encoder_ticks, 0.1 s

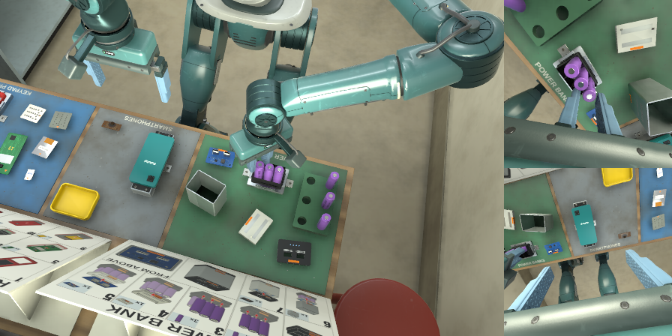R joints 97 31 -78 107 -79 103 -103, 406 -94 252, 0 0 -100, 0 -100 0, 110. L joints 100 38 -115 114 -90 69 -61, 399 137 75, 0 -1 -100, 71 -71 1, 24. Torso joints 358. Base. Camera 774 196 815, -44 -8 -90, -26 97 4
3154,2406,1159,3263,1145,3220,878,110,3190,2475,738,3345,1023,2835,1360,24,358,0,0,2048

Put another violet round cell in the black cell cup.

3154,2406,1159,3264,1145,3220,879,110,3205,2480,747,3350,1040,2849,1356,32,358,0,0,2048
